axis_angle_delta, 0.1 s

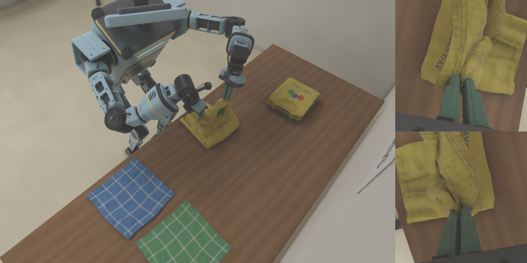R 575 -83 947, 14 33 -93, 99 -11 11, 3. L 587 85 943, 7 -35 -93, -100 4 -9, 6. Base. Camera 1098 -730 1903, -39 47 -79, 74 67 4

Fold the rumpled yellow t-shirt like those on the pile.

right position: 0.3 -0.1 -0.2; rotation: 0.13 0.99 -0.07 0.2; gripper: 0.0
left position: 0.3 -0.1 -0.2; rotation: 0.32 0.95 0.04 0.2; gripper: 0.6
base: -1.0 0.1 0.0
